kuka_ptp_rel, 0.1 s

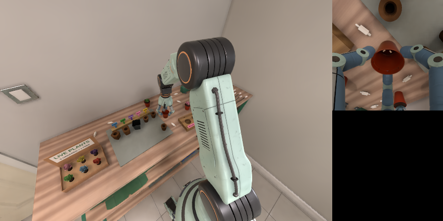R joints 14 26 99 2 48 -36, 482 -121 967, 0 0 -100, 93 36 0, 45, tips 0 -30 146, 26 15 146, -27 16 146. Torso joints 283. Base. Head -33 46. Camera 39 166 1534, 58 -38 -72, -55 -84 0

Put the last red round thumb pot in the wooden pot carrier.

PTP_REL {A1 2.48, A2 -1.06, A3 1.64, A4 0.44, A5 -0.48, A6 -2.78}
GRIP(30.0)
